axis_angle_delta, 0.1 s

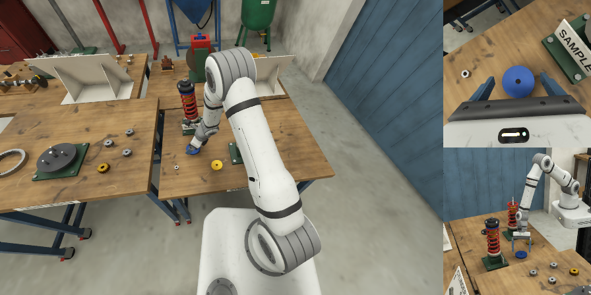R 529 335 48, 15 49 -86, 95 -30 0, 98. Camera -4 153 784, 58 2 -82, 4 -100 0

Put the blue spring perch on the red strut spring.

position: 0.1 0.0 -1.3
